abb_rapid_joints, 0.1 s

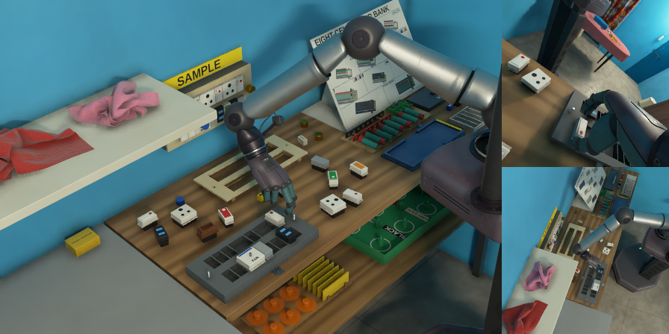R joints -35 70 24 58 1 84 -141, 370 408 76, -1 1 -100, -98 -17 1, 53, tips 15 13 125, 24 81 125, 7 81 125, -10 42 58, -22 41 52. Torso joints 741. Base. Camera -805 1108 1148, 72 -39 -57, -50 -86 -5
MoveAbsJ [-34.8,69.8,23.7,58.4,0.9,83.5,-141.2], vmax, fine, tool0;
g_MoveTo 52.8;
Set_thumb [14.7,13.1,124.5];
Set_index [24.2,80.9,125.5];
Set_middle [7.3,80.8,125.3];
Set_ring [-10.2,41.7,57.9];
Set_little [-22.2,41.0,52.3];
Set_torso [740.9];
Set_base [0.0,0.0,0.0];

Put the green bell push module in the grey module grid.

MoveAbsJ [-25.7,62.8,21.9,71.2,5.6,76.3,-140.0], vmax, fine, tool0;
g_MoveTo 57.4;
Set_thumb [14.8,9.9,124.5];
Set_index [24.2,83.2,125.4];
Set_middle [6.8,82.9,125.3];
Set_ring [-10.2,40.4,63.9];
Set_little [-21.2,39.5,57.2];
Set_base [-0.2,0.0,0.0];
